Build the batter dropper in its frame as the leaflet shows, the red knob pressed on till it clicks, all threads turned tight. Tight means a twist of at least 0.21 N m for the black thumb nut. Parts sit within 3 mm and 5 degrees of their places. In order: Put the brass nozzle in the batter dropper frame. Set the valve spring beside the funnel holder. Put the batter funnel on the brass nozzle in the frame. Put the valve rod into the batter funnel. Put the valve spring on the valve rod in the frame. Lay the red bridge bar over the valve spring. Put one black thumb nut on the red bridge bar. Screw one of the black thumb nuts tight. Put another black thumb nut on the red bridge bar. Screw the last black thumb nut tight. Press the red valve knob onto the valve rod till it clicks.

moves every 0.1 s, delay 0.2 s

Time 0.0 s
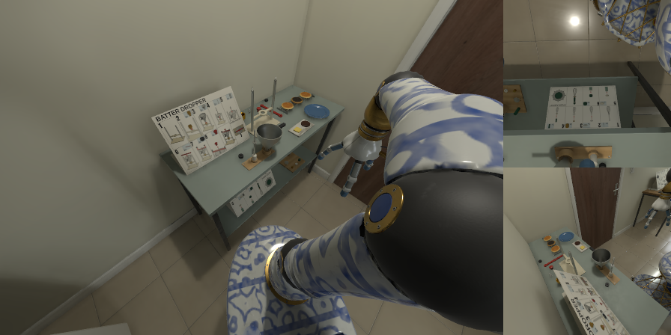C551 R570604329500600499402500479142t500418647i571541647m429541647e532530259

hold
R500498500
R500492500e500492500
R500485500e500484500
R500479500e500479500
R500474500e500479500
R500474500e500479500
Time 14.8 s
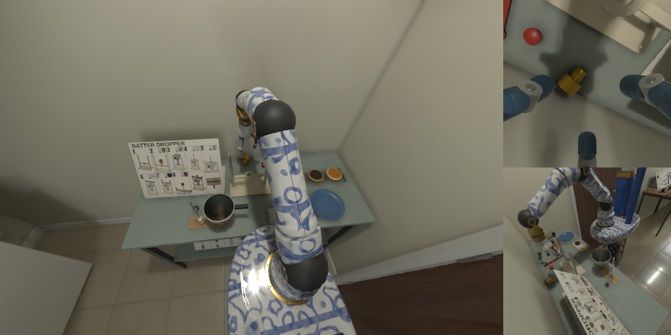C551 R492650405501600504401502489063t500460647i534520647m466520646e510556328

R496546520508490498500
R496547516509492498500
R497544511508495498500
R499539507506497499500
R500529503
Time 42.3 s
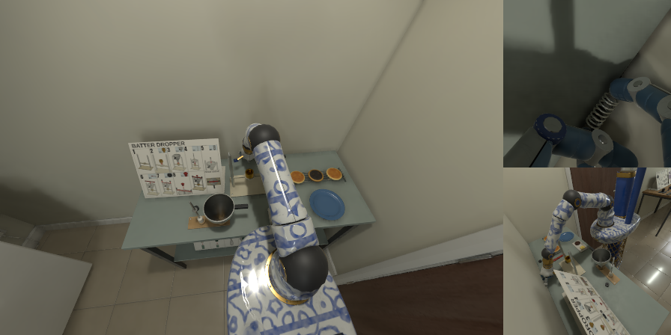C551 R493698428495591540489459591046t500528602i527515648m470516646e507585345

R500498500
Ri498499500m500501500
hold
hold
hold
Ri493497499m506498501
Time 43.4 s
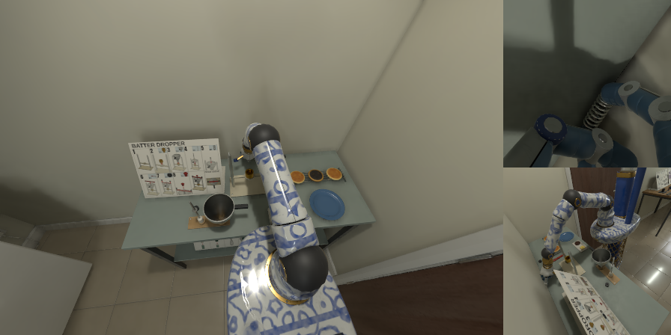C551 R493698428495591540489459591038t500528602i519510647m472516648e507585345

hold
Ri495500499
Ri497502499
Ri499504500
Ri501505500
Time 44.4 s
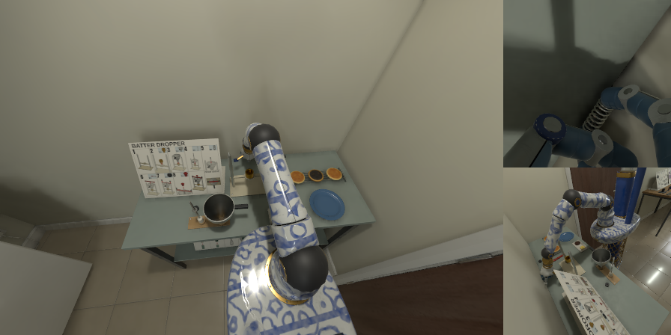C551 R493697428495591540489459591038t500528602i517513647m472516648e507585345

R502486486i498493499
R501488487i497499499m502500500
R501489488i496506499m503500500
R501493493i498508500
Ri500509500
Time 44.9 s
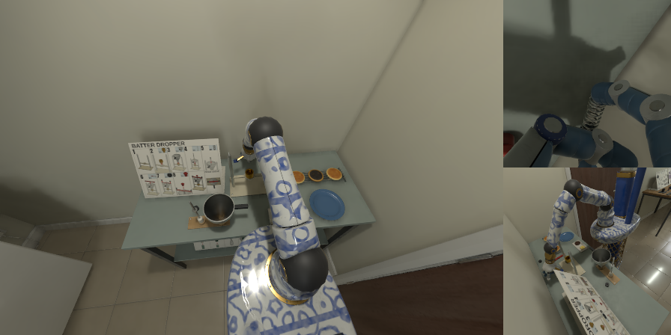C551 R494691421495591541489459591035t500528602i516504646m473516648e507576341

Ri500509500
hold
R499498500i498502500
R498491499i497495500m503499500
R497482498
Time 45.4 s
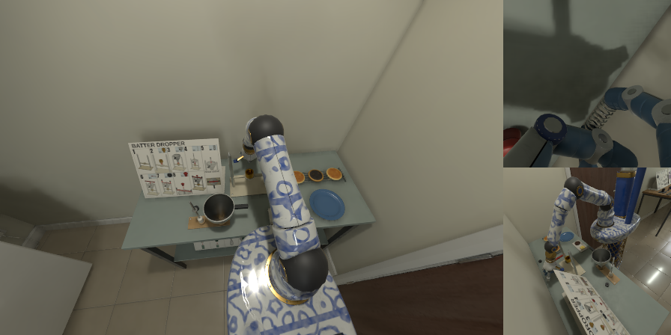C551 R494690420495591540489459591040t500528602i518516647m474517648e507574340

R495470495
R493459492500499500500
R490451491500499499500
R489448489499498499500
R488447487498497498500
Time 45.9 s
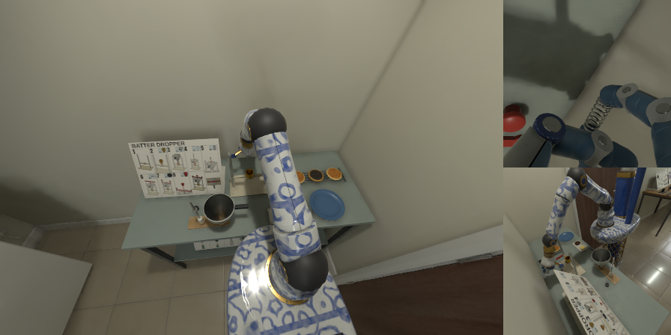C551 R491675417495591541489459590037t500528602i518511648m474516649e507565334

R488448486498496498500
R487450484496495497500
R485451481494493496500
R481453477492490494500
R477458475490487494500
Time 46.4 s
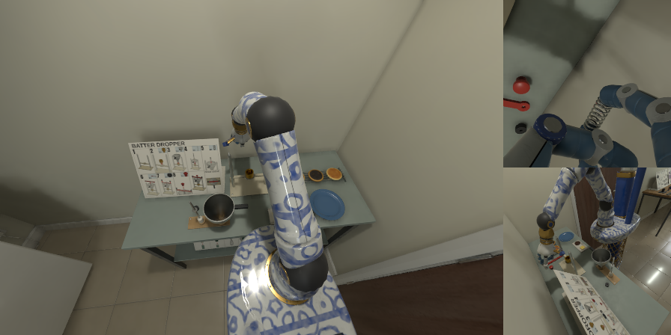C551 R485647410496593537481463591037t500528602i518511648m474516649e507550320

R470465474489486494500
R463473473488487494500
R457487472488488495500
R455500471490489496500
R457511470493489497500
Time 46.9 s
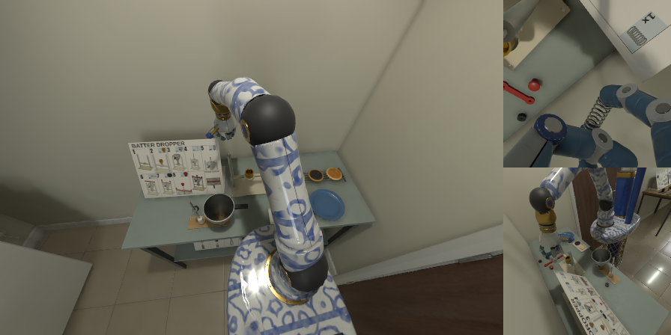C551 R469628396499598519457482589037t500528602i518511648m474516649e505546313

R460519468495490498500
R464524467496491499500
R466528467497491499500
R468529468497491499500
R470531468498491499500
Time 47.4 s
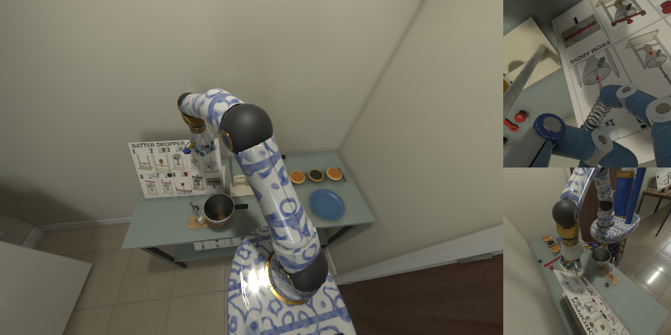C551 R448637379502600509441494580037t500528602i518511648m474516649e495550313

R471532467499491499500
R471533466499491500500
R472533468499491500500
R473534468499491500500
R473535467500491500500
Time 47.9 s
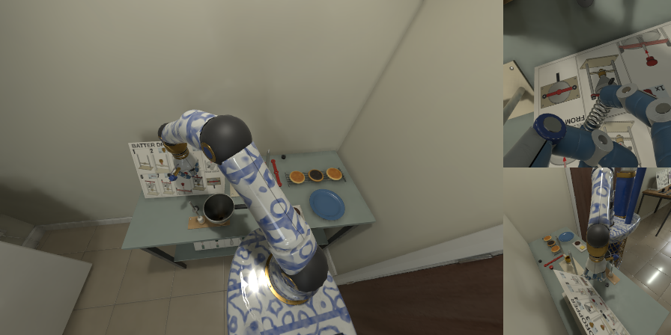C551 R431655361503600506428498569037t500528602i518511648m474516649e486554311

R474535467500491500500
R475535468500491500500
R475536468500491500500
R475536468500491500500
R475536469500492500500
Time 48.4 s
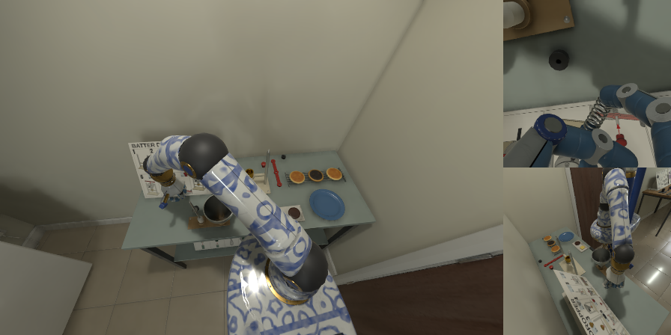C551 R417674344503600506417499556037t500528602i518511648m474516649e474563308

R478533473500493501500
R483529477500494501500
R489522485500496500500
R495515493500498500500
R499508498
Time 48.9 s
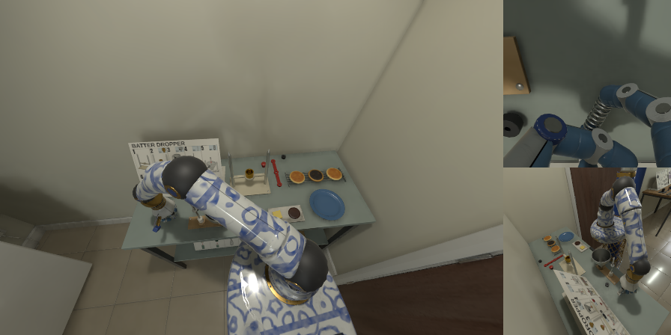C551 R406692329503600506410499544037t500528602i518511648m474516649e462575304

hold
hold
hold
R500502500
R500504500
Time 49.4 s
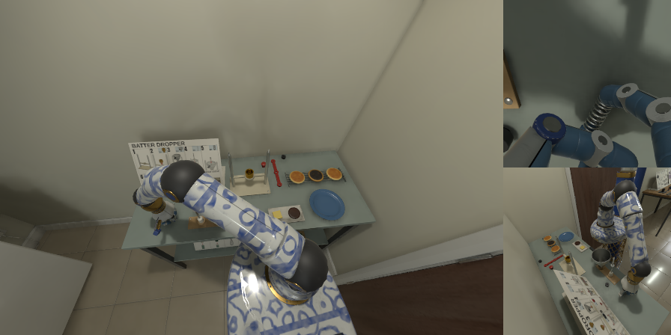C551 R405695328502600506410499543037t500528602i518511648m474516649e460578304

hold
hold
hold
R500500500t500493515i505503500m490506502
Ri510506503
Rt500492515m490506501
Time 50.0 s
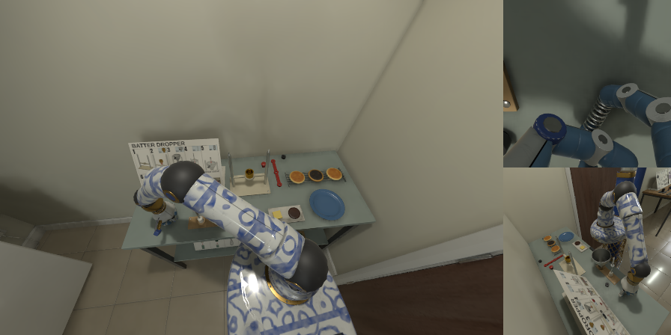C551 R405696328502600506410499543037t500528602i518511648m474516649e460579304

Rt500490514i509505502m493503500
Rt500489514i507503500m494502499
Rt500489512m495502499
Rt500490508i505501499m495503499
Rt500493503i505501499m494503499
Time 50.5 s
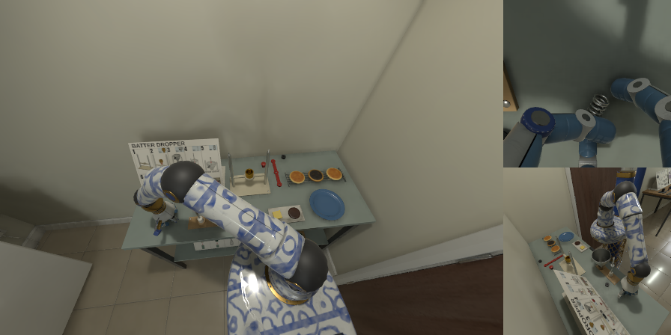C551 R405696328502600506410499543045t500514627i528517650m461523651e460579304

Rt500494502i506502499m494503499
Rt500494502i507505500m495503498
Rt500493503i507505500m495503498
Rt500492503i507505500m495503498
Rt500492503i507505499
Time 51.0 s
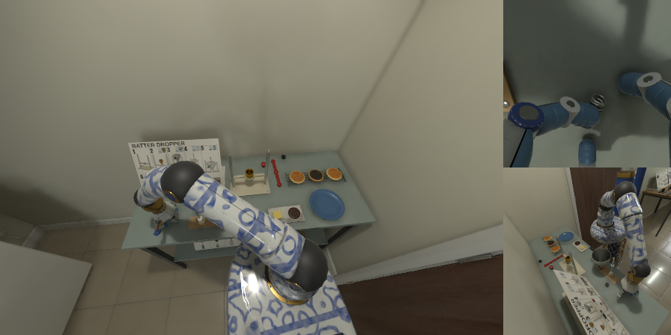C551 R405696328502600506410499543049t500502635i536520649m453527649e460579304

Rt500491504i507505499m498501499
Rt500487507i507504499
Rt500484507i507504499
Rt500485505
R500499500t500478502i489493499m515491500
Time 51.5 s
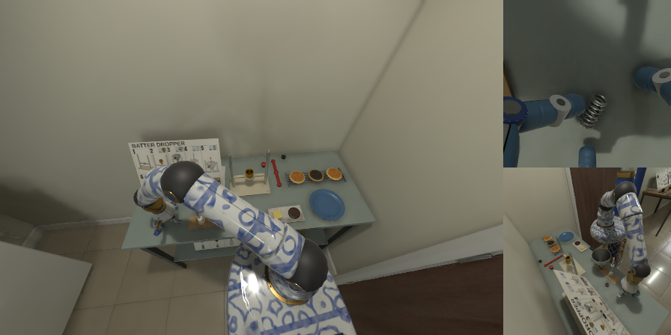C551 R405696328502600506410499543068t500487642i546527648m448530647e460579304

R500492500t500475500i492495499m510494500
R500484499t500476500i499499500m502499500
R504473498t500479500i509505500m491505500
R508464497500501500500t500482500i514508500m486508500
R516459495499502500500t500482500i515509500m485509500
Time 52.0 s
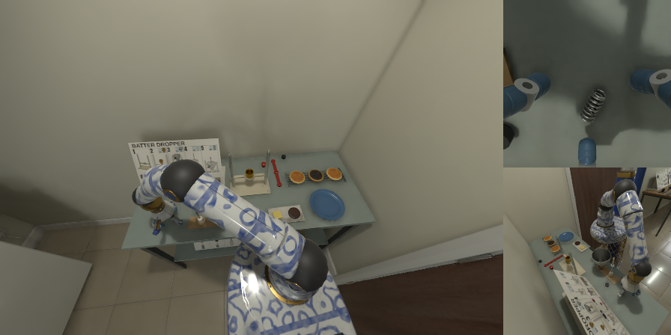C551 R405693328502600506410499543081t500453647i543525647m457525647e461577303

R523457493499504500500t500483500i515509500m484509500
R529458492500504500500t500482499i515509499m485509499
R532459492500503500500t500489499m490506499
R535461493499502500500
R537463496498501500500t500499500
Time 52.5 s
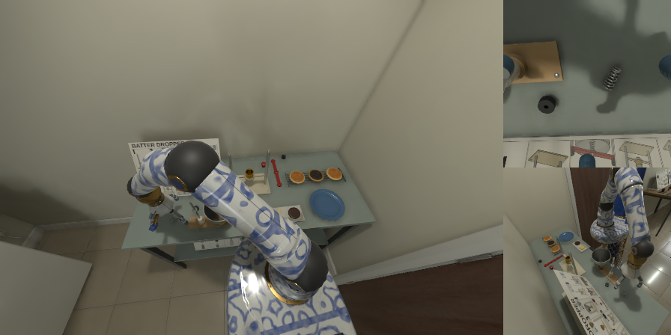C551 R414671325501600506412498547137t500423647i566538647m434538647e473558299

R540465499498500501500
R543468501497498502500
R546473502497498502500
R548478503497500502500
R548487505497505502500
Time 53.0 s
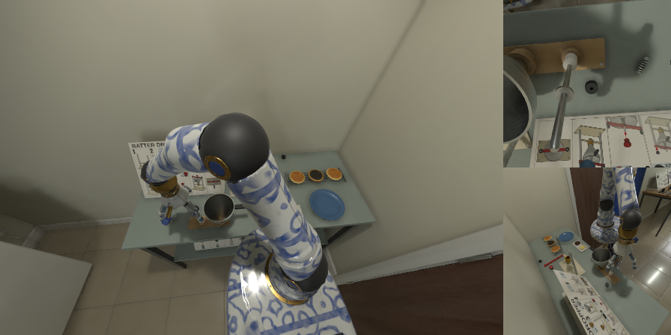C551 R435652323498600504412496548142t500418646i571541646m429541646e494540293

R547497508497510501500
R541510512498514500500
R532520514498515499500
R520522511499511499500
R509518506500506500500
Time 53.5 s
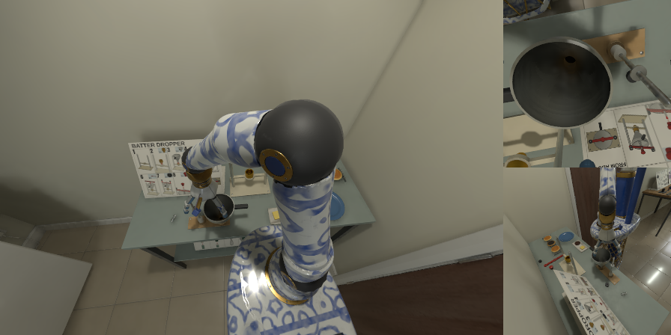C551 R459648326493600500419494558142t500418646i571541646m429541646e511533287

R503510501
R501503500500501499500
hold
R500500500
hold
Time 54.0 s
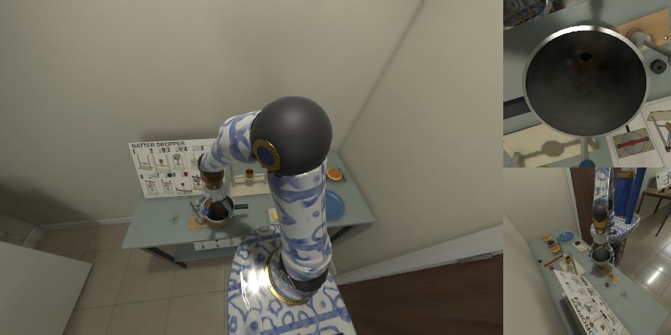C551 R465656329494600500426496567142t500418646i571541646m429541646e509535291

hold
R500505501
R500512501
R500516501
R500517500500500499500
